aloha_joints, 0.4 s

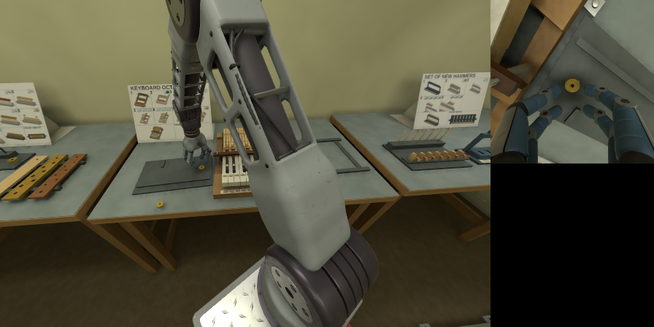R joints 1 36 104 1 37 -101, 863 -4 49, 6 1 -100, -17 99 0, 33, tips 18 -24 146, 18 24 147, -18 24 147, -18 -24 147. Torso joints 385. Base. Head -35 43. Camera 289 142 542, 60 -42 -68, -58 -82 0
[0.011, 0.635, 1.808, 0.016, 0.639, -1.767, 0.26, 0.018, -0.024, 0.146, 0.018, 0.024, 0.147, -0.018, 0.024, 0.147, -0.018, -0.024, 0.147, 0.385, 0.000, 0.000, 0.000, -0.614, 0.742]

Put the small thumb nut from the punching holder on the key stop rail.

[0.009, 0.665, 1.810, 0.017, 0.606, -1.766, 0.25, 0.018, -0.024, 0.146, 0.018, 0.022, 0.147, -0.018, 0.022, 0.147, -0.018, -0.022, 0.147, 0.385, 0.000, 0.000, 0.000, -0.614, 0.742]
